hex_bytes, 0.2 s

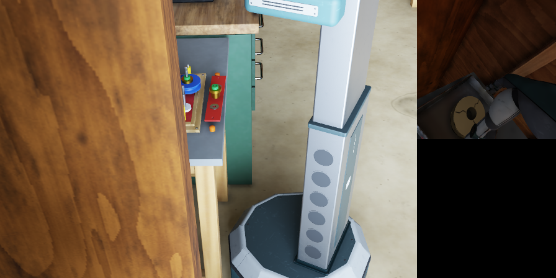R -456 903 1249, -1 100 0, -99 -1 -15, 96, tips 15 -12 123, 24 106 124, 6 107 126. Base. Camera 1847, -4 63 77, 100 6 0

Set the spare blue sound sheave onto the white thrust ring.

80E7A266C800800800000800800800800800800800800800800800800
